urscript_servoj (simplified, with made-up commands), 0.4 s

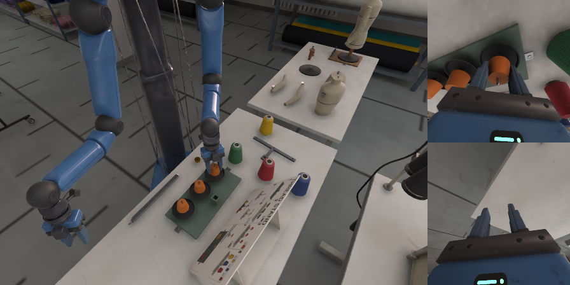R joints 46 14 88 5 -91 -22, 433 -551 134, 19 -8 -98, 40 92 0, 40. L joints -35 -3 97 -5 -83 23, 402 13 65, 20 -4 -98, 21 98 0, 44. Torso joints 759. Base. Camera 901 -306 884, -57 36 -74, 55 84 -1
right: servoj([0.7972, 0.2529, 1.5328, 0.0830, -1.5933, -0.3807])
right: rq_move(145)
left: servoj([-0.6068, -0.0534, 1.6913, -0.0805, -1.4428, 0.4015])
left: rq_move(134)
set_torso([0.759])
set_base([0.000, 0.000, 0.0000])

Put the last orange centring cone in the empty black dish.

left: servoj([-0.6073, -0.0541, 1.6890, -0.0808, -1.4392, 0.4023])
left: rq_move(86)
